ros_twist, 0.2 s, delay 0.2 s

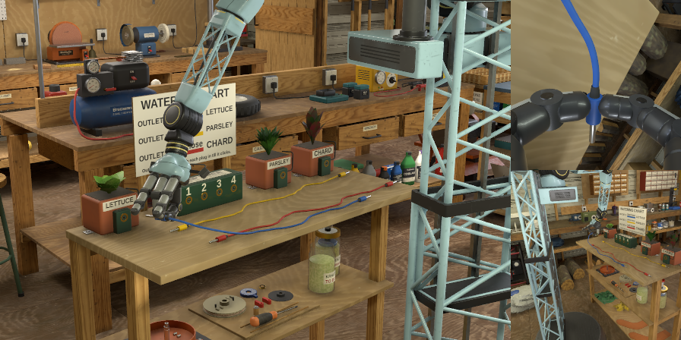R 332 681 82, -38 36 -86, -62 59 52, 6, tips 0 -17 157, 30 102 174, 0 12 159, -30 102 174. Base. Camera -1471 1230 735, 88 -40 -27, -41 -91 0

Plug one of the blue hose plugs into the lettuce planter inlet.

twist: {linear: {x: 0.067, y: 0.034, z: -0.027}, angular: {x: 0.25, y: 0.18, z: -0.64}}
gripper: {position: 0.000}
thumb: {thumb_x: 0.000, thumb_y: 0.000, thumb_z: 0.000}
index: {index_x: 0.000, index_y: 0.000, index_z: 0.000}
middle: {middle_x: 0.000, middle_y: 0.000, middle_z: 0.000}
ring: {ring_x: 0.000, ring_y: 0.000, ring_z: 0.000}
cmd_vel: {linear: {x: 0.000, y: 0.000}, angular: {z: 0.00}}
